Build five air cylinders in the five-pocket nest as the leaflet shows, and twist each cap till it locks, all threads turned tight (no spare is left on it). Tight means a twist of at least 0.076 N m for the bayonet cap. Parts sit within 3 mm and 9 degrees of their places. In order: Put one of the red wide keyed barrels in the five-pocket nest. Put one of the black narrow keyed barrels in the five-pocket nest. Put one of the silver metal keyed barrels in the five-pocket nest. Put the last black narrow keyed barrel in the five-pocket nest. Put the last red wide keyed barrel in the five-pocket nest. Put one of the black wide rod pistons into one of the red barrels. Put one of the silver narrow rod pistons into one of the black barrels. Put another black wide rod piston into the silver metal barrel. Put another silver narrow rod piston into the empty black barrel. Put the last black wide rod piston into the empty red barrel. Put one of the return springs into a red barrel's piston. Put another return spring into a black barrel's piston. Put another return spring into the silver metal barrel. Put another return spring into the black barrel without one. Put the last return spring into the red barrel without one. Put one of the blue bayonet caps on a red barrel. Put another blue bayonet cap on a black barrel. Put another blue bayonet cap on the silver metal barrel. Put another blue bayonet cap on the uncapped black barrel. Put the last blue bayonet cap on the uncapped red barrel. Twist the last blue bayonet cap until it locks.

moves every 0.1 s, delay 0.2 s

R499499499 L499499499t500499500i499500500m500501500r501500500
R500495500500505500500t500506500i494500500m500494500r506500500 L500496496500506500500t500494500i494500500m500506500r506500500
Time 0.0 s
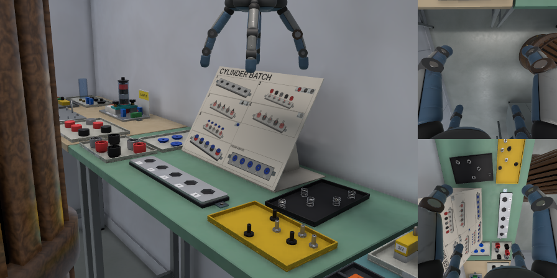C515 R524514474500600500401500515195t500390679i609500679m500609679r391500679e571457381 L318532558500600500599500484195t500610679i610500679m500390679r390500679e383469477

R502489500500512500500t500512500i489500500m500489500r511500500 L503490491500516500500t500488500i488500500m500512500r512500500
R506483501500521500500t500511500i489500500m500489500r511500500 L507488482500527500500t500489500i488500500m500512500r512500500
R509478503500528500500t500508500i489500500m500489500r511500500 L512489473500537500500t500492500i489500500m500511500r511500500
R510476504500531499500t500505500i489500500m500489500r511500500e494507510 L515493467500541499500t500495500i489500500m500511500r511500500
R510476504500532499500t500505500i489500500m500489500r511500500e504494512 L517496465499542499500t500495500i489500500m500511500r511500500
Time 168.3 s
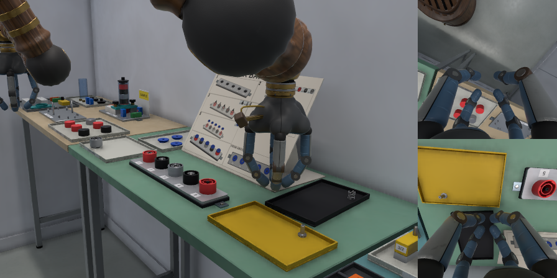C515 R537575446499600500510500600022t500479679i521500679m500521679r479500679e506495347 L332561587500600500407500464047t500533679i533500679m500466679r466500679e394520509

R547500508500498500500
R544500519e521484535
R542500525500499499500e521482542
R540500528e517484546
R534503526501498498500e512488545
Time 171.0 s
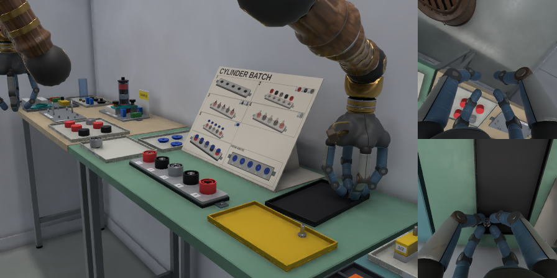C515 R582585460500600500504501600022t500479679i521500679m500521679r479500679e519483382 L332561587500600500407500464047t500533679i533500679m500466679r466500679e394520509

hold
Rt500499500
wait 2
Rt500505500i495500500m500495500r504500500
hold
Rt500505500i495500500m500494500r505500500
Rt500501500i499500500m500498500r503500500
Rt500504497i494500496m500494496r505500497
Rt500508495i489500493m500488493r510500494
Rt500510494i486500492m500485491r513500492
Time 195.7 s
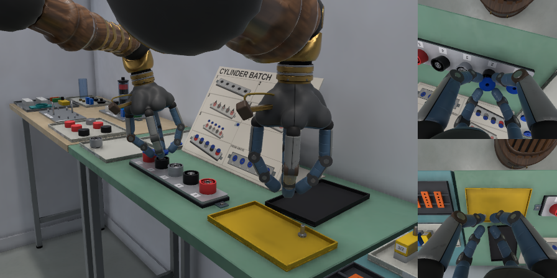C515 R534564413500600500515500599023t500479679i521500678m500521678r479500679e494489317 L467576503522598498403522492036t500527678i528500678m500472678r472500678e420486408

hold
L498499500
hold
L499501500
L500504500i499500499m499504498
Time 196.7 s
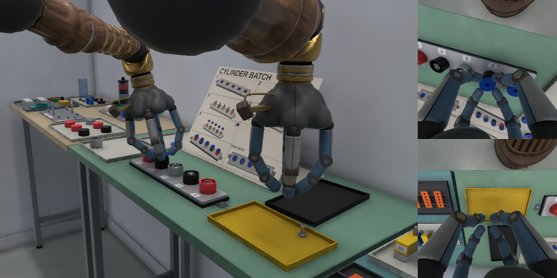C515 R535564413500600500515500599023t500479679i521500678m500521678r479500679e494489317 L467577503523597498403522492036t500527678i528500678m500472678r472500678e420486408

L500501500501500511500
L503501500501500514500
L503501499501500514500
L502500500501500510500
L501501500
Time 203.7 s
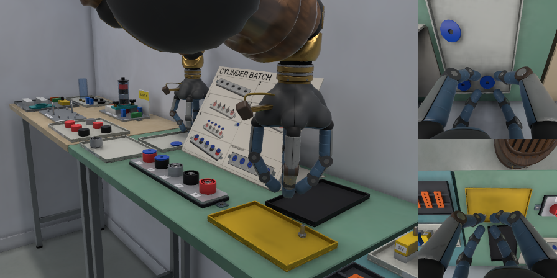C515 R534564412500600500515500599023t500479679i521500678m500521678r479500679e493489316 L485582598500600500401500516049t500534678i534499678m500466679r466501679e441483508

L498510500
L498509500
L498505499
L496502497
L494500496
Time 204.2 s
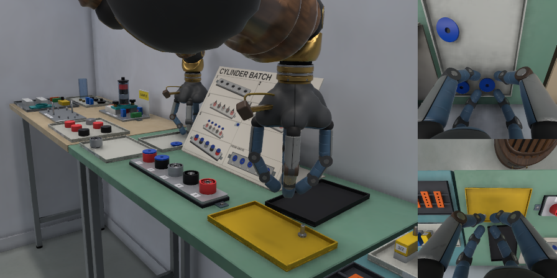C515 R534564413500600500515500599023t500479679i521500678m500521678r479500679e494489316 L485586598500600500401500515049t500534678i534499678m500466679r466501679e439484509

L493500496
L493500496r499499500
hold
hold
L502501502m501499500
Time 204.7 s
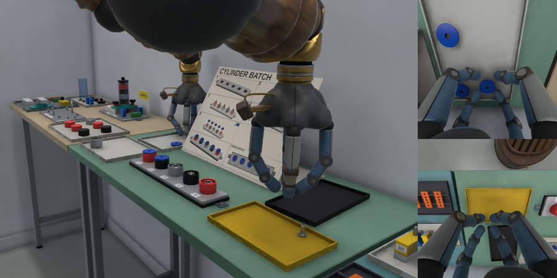C515 R534564412500600500515500599023t500479679i521500678m500521678r479500679e494489316 L483586596500600500401500515049t500534678i534499678m500466679r465500679e440486506

L504502504
L503502503t500501501i501501501
Lm500498501r499500501
hold
Lm499498501r499500501
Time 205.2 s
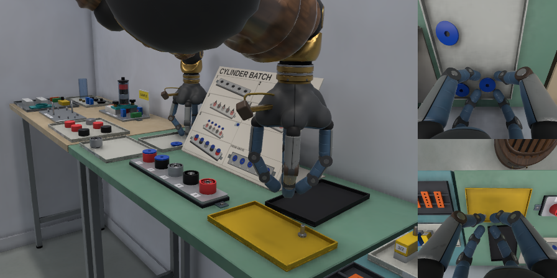C515 R534564413500600500515500599023t500479679i521500678m500521678r479500679e494489316 L484587597500600500401500515048t500534678i534500678m501466678r466500678e439485508

Lt500498501i498500501m499501501r501500501
Lt500495500i495499500m499507500r504500500
Lt500494500m499505500r505500500
Lt500493500i494499500m500506500r506500500
Lt500494500i495500500m500505500r505500500
Lt500499500i499500500m500501500r501500500
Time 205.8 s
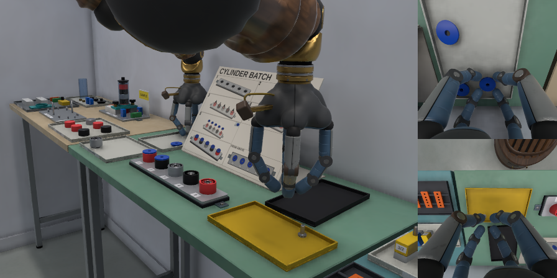C515 R534564413500600500515500599023t500479679i521500678m500521678r479500679e494489316 L484586597500600500401500515040t500530679i530500679m500470679r469500679e439485509

Lt500497498i496500498m500504498r504500498
L499503500
L499501500
L499495500e503496500
L498486499e506494495
L494473496500500499500e509494487
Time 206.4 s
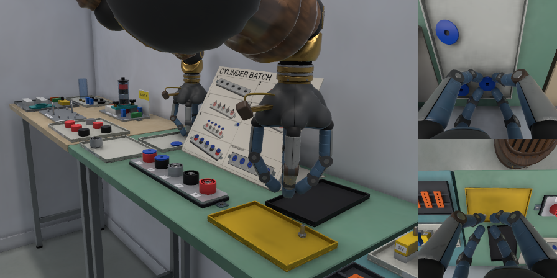C515 R534564413500600500515500599023t500479679i521500678m500521678r479500679e494489316 L484586597500600500401500515036t500528679i528500679m500473678r472500679e439485508

L488466492500500499500e510496479
L477470484500499498500e507503470
L467478476e503509463
L460488472499500499500e498514463
L458496470499500498500e494516464
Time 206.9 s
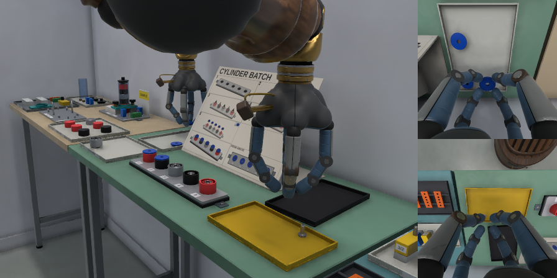C515 R535564412500600500515500599023t500479679i521500678m500521678r479500679e493489316 L479573594503600501401503514036t500528679i528500679m500472678r472500679e444484496

L461500466499500498500e492516463
L468500461498500499500e491514462
L478501456498500499500e491511459
L489501452499500498500e492506456
L499501450499500498500e492502455
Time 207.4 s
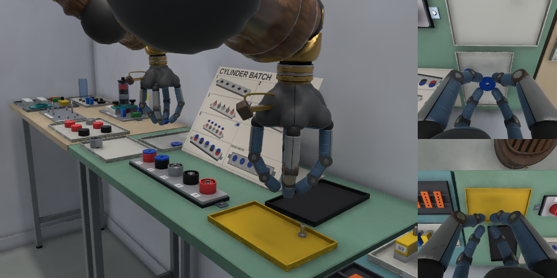C515 R534564413500600500515500599023t500479679i521500678m500521678r479500679e494489316 L459570575507600500401507514036t500528679i528500679m500472678r472500679e441493472

L507500450498499499500e493498457
L512500450498499499500e493495459
L513501451498500498500e493493459
L513501451499500498500e492492459
L513500451499500498500e490491460
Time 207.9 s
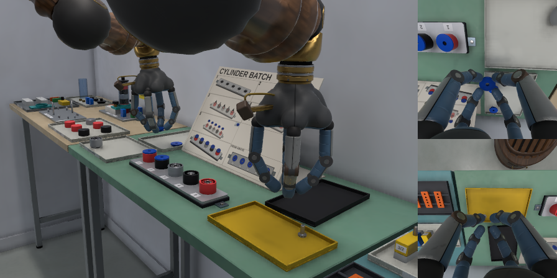C515 R535564412500600500515500599023t500479679i521500678m500521678r479500679e494489316 L460570548511599500402511513036t500528679i528500679m500472678r472500679e435494446

L513499451499500498500e488489461
L513499451499500498500e487488462
L512500452499500498500e486488464
L513500452499500498500e486487465
L513501452499500498500e484486466
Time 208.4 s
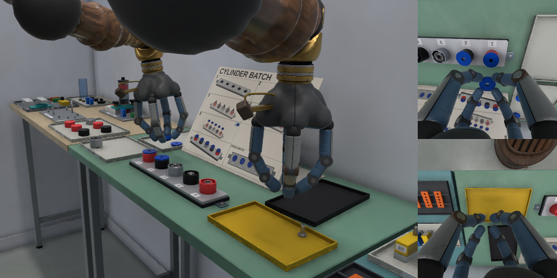C515 R535564413500600500515500599023t500479679i521500678m500521678r479500679e494489317 L468570521516599499402516513036t500528679i528500679m500472678r472500679e429489422

L512502453499500498500e483487469
L510505459499500498500e484490475
L508508468499500498500e487494482
L504510481499500498500e492498490
L501510491499500498500e496501496
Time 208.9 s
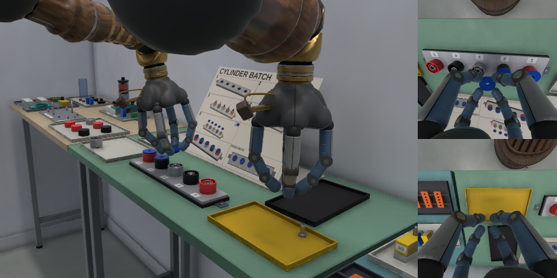C515 R534564412500600500515500599023t500479679i521500678m500521678r479500679e494489317 L476572495520598498403520512036t500528679i528500679m500472678r472500679e419482403

L499506497
hold
L499499500
hold
hold
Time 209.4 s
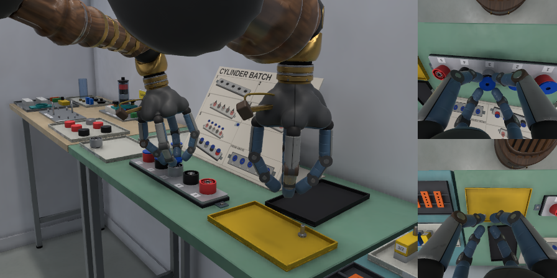C515 R534564413500600500515500599023t500479679i521500678m500521678r479500679e494489317 L478576489522597498403522512036t500528679i528500679m500472678r472500679e416482401

L500502500
L500504500501501500500
L499503500
L497501500
hold
L497501500500500501500
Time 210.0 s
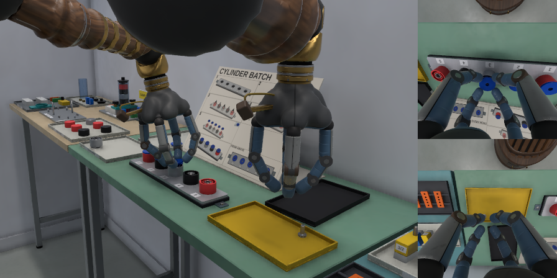C515 R535564413500600500515500599023t500479679i521500678m500521678r479500679e494489317 L478577489522598498403522513036t500527679i528500679m500472679r472500679e416483401

L499502500500500506500
L501502500501500511500
L502502500501500514500
L502502499501500514500
L500502500501500509500
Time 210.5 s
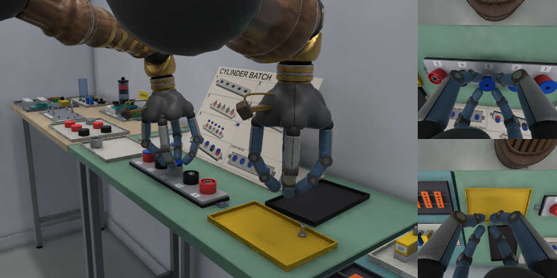C515 R534564413500600500515500599023t500479679i521500678m500521678r479500679e494489317 L478578489511599499401511513036t500527678i528499679m500471679r472499679e418482402

L499503500
hold
hold
hold
hold
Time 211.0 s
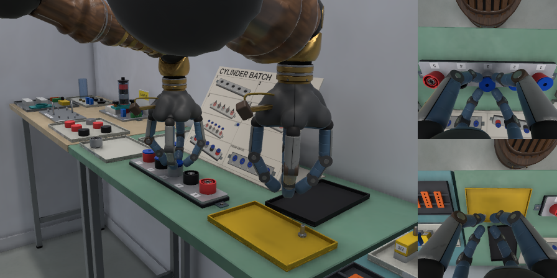C515 R534564413500600500515500599023t500479679i521500678m500521678r479500679e494489317 L478578489500600500401500513036t500527678i528499678m500472678r472500678e422481405

L499499500
L498496500
L497497500499500494500t500499499m499505498r504500498e498497496
L496497501499500488500
L496497501499500486500
L496498501498500487500
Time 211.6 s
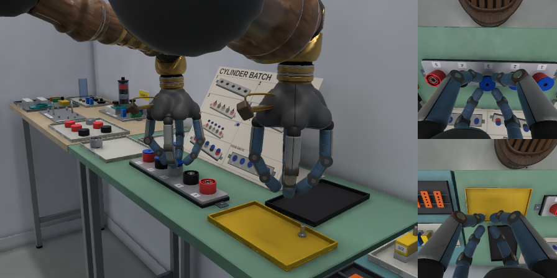C515 R535564413500600500515500599023t500479679i521500678m500521678r479500679e494489317 L478577489506600499401506513036t500528678i528500679m500472678r472500678e421480404

L497499500499500492500
L499499500500500497500
hold
hold
L498501500
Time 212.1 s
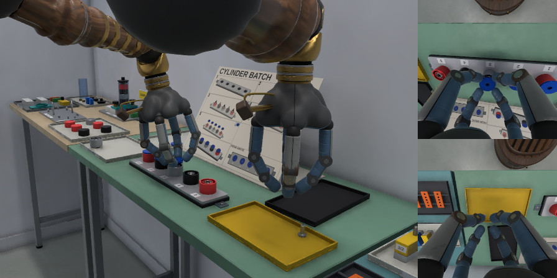C515 R534564413500600500515500599023t500479679i521500678m500521678r479500679e494489317 L478576489521598498403522513036t500528678i528500679m500473678r472500678e416482401

L497503500499500499500
L497502500
L497500501
L496500501
L497501500500500501500
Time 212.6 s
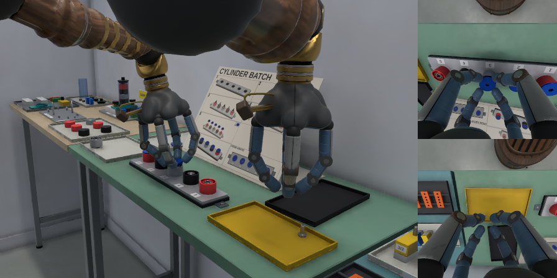C515 R534564413500600500515500599023t500479679i521500678m500521678r479500679e494489317 L478577489522597497403522513036t500528678i528500679m500473678r472500678e416482401

L499502499501500506500
L501502499501500512500
L502501500501500514500
L502502500501500514500
L501502500501500509500i496501498m500504498r504499499e511496508
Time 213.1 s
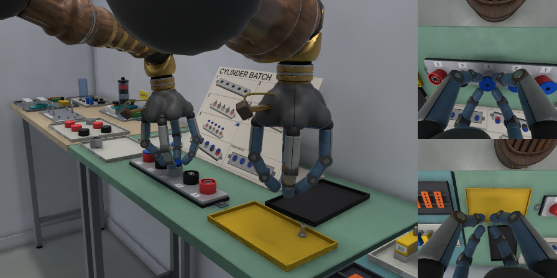C515 R534564412500600500515500599023t500479679i521500678m500521678r479500679e494489317 L477578489510599498401511513036t500528678i528499678m500472678r472500678e419481403

L500502500
hold
Li498500499
hold
hold
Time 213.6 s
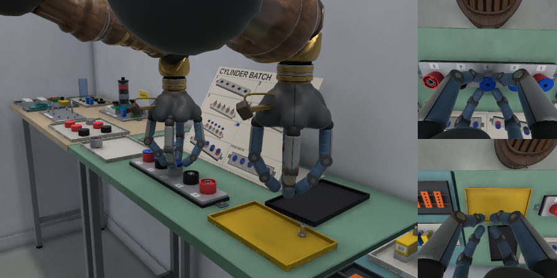C515 R534564413500600500515500599023t500479679i521500678m500521678r479500679e494489317 L478578489500600499401500513036t500528678i527501678m499473677r471500679e423480406

L498502500501500500500
L497502500m501502500
hold
L497502501500500501500
Lm500503499r505500498
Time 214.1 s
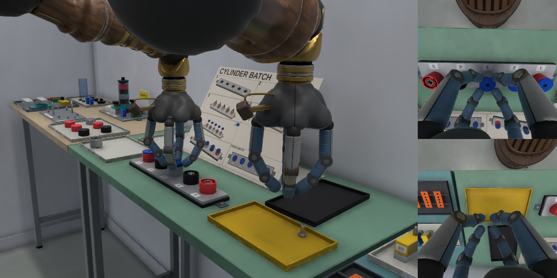C515 R534564413500600500515500599023t500479679i521500678m500521678r479500679e494489317 L478578489500600500401500513036t500528678i527500678m500473678r472500679e422480405

hold
L499501499t500498500m499504498
L500501499r504500498
hold
hold
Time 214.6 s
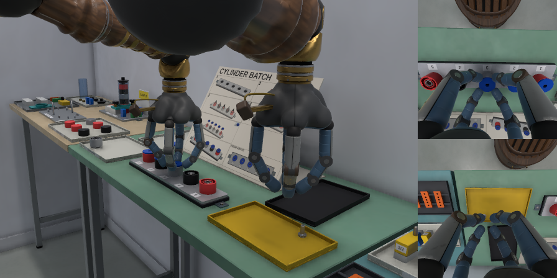C515 R535564413500600500515500599023t500479679i521500678m500521678r479500679e494489317 L478579489499600500401499513036t500528678i528500678m500472678r472500678e422480406

L499501500500500499500
L500501500500503498500
L499501500500518499500
L499501500500534500500e489518505
L499501500499542500500
L499501500499545499500
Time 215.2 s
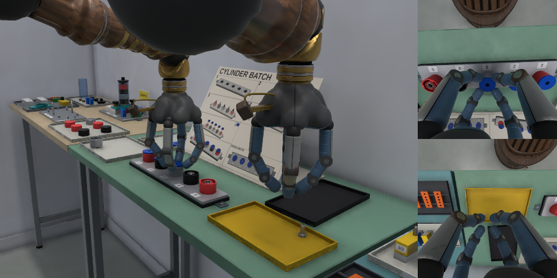C515 R534564413500600500515500599023t500479679i521500678m500521678r479500679e494489317 L478579489500600500403500525036t500528679i528500678m500472678r472500678e420483406

L498501500500542499500e482525509
L498501500500535500500
L499501500499520500500
hold
hold
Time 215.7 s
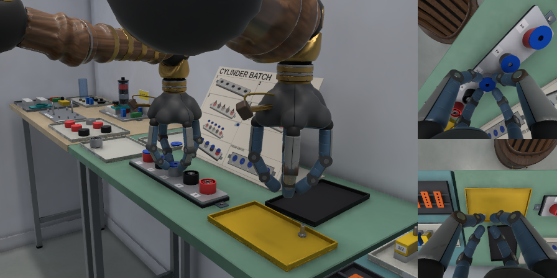C515 R534564413500600500515500599023t500479679i521500678m500521678r479500679e494489317 L478579489500600501447499585036t500528679i528500678m499472678r472501678e411495410

L499500500500505499500t500496498i495501498m502505498r505498498
L499500500500509499500t500494497i491501496m502509496r509498496
L499501499500512500500m502510496
L499501499500514500500r509498496
L499500500499510500500i492503497e499503503
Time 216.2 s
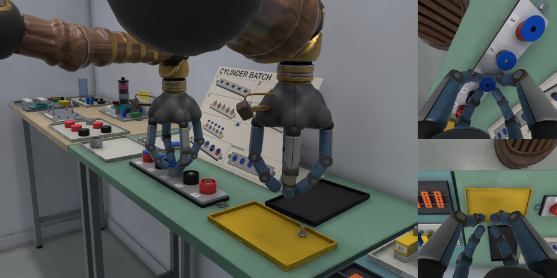C515 R534564413500600500515500599023t500479679i521500678m500521678r479500679e494489317 L478579489500600500458500591035t500527679i528499678m499472678r472501678e410498411

Lt500494497m505509496r509495496
hold
hold
Lt500495498i494504498m504507497r506496498
Lt500498499i498501499m501502499r502499499
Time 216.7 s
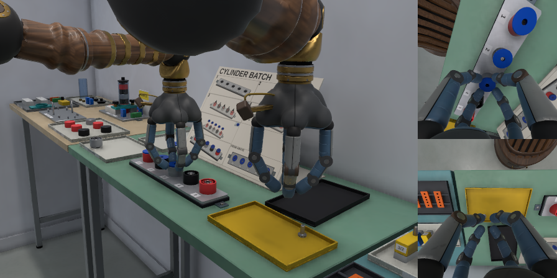C515 R534564413500600500515500599023t500479679i521500678m500521678r479500679e494489317 L478579489500600500470500595036t500528678i527498678m497473678r473503677e409499412

Lt500501500i501500500m500499500r499500500
Lt500501500m500499500r499500500
Lt500502500i502500500m501498500r498499500
Lt500502500i502500500m501497500r498499500
Lt500506500i506501500m501494500r494499500
Lt500509500i509502501m501491501r491499501
Li508502501m502492501r492498501
Li506501501
Li503501500r497499500
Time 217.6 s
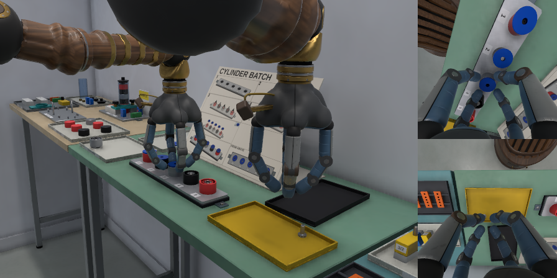C515 R534564413500600500515500599023t500479679i521500678m500521678r479500679e494489317 L478580489500600499471501596050t500535679i534498678m498466678r466502678e409499412

Lt500501500
L499498500m500499500r499500500
L499493500
L497487503500499500500
L492483514500496500500
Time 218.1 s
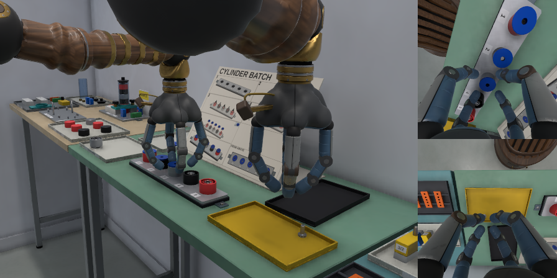C515 R534564413500600500515500599023t500479679i521500678m500521678r479500679e494489317 L478579489500600499471501596059t500540679i540500679m500461679r461500678e409499412

L486483527500491500500e512496507
L480490540500486500500e517497513
L477497548500483500500e519499519
L475500550500481500500e520501524
L475500550500481500500e520501526
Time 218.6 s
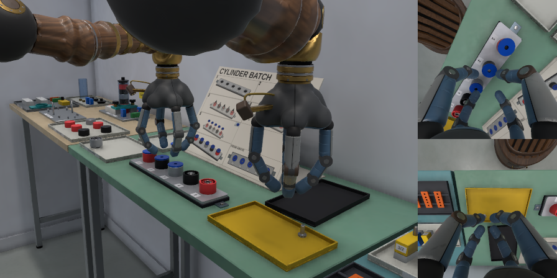C515 R534564413500600500515500599023t500479679i521500678m500521678r479500679e494489317 L472572503500600500455500589060t500540679i540500679m500460679r461500678e413498415

L474501550501482500500e520501529
L474501550501482500500e520501531
L475501549501481500500e520500534
L476501549501481500500e518500536
L476502550501482500500e518499539
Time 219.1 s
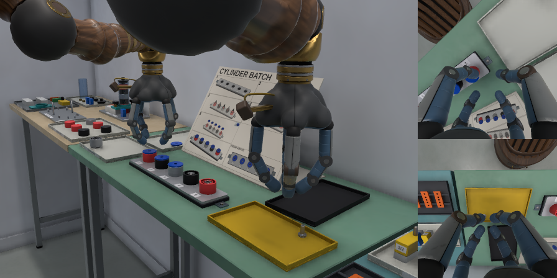C515 R534564413500600500515500599023t500479679i521500678m500521678r479500679e494489317 L458573531500600499426500568060t500540679i540500679m500460679r461500678e424498430

L478502551501482500500e518498542
L488503552501481500500e519494546
L501505550501481500500e519490548
L521507541501482500500e519486542
L537509529501482499500e518483534
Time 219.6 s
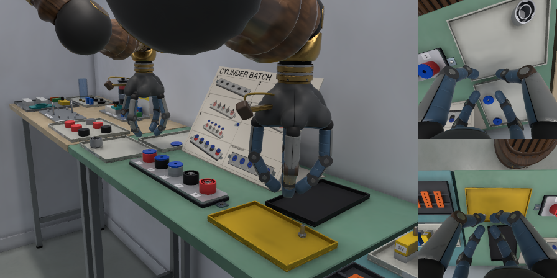C515 R534564413500600500515500599023t500479679i521500678m500521678r479500679e494489316 L449575559500600499407500536060t500540679i540500679m500460679r461500678e435497454

L540511515502481499500e514484522
L534512504502482499500
L524510497502486499500
L514508494501489499500
L505504495
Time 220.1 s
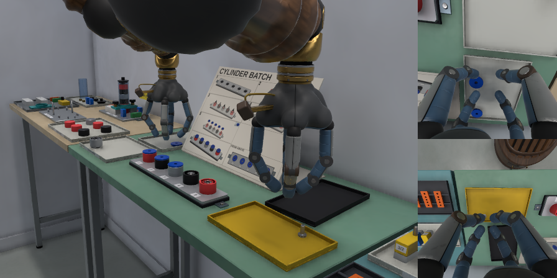C515 R535564413500600500515500599023t500479679i521500678m500521678r479500679e494489316 L467581570500600500400500502060t500540679i540500679m500460679r460500678e444489471

L501501498
L499500500500500500500
L499499500
hold
hold
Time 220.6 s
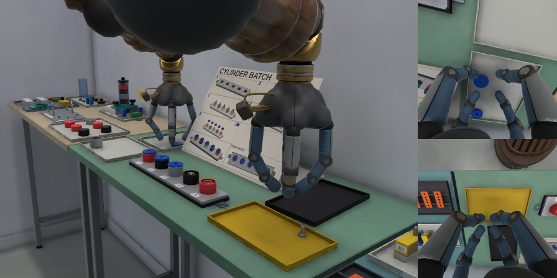C515 R534564413500600500515500599023t500479679i521500678m500521678r479500679e494489316 L469583569500600500400500495060t500540679i540500679m500460679r461500678e444488470

hold
L499505501
L500510501
L500510501
L498506501
L494502504
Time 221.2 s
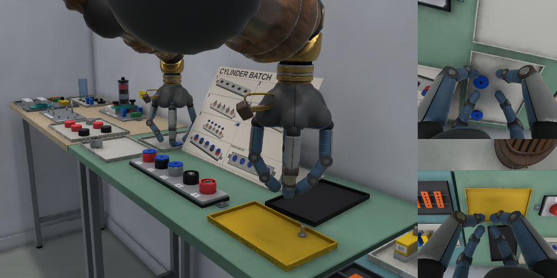C515 R534564413500600500515500599023t500479679i521500678m500521678r479500679e494489316 L470585569500600500400500495060t500540679i540500679m500460679r461500678e444489471

L490501507e501499507
L489501509
L489500509500499500500
L492500506
L498500501
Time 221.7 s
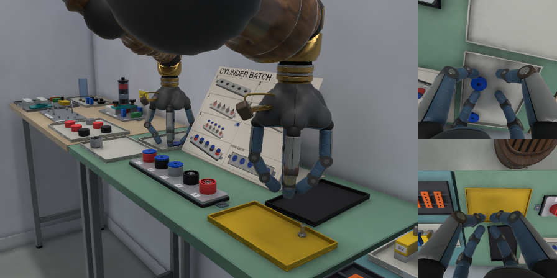C515 R534564412500600500515500599023t500479679i521500678m500521678r479500679e494489316 L467586572500600500400500495060t500540679i540500679m500460679r461500678e443489474

L506501493
L512502488
L509502491
L503502496
Li502499501m501497501
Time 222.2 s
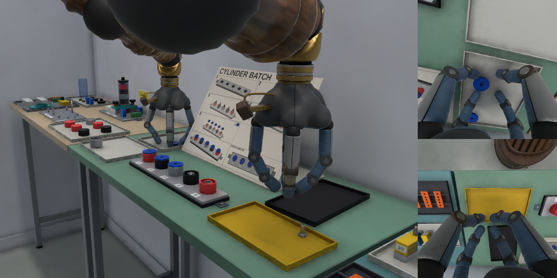C515 R534564413500600500515500599023t500479679i521500678m500521678r479500679e494489316 L468587571500600500400500494058t500540679i538501678m499462678r461500678e443490473

hold
Lt500498500i500499501m501500501r502499500
Lt500492501i494499501m501507501r507499501
Lt500489501i489500501m501511501r511500501
Lt500488500i488500500m501512500r512500500
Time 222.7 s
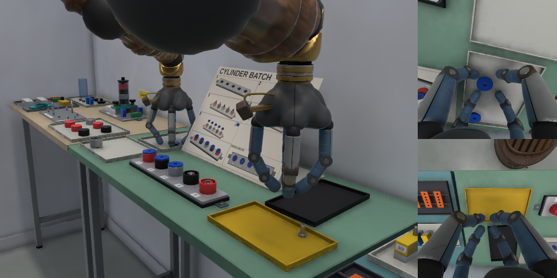C515 R534564413500600500515500599023t500479679i521500678m500521678r479500679e494489316 L469587570500600500400500494058t500540679i538500678m499462678r461500678e443490472

Lt500496498i495500498m500505498r505500498
Lt500495498i494500498m500506498r506500498
L498502500r504500498
L498494500
L498486500t500497499
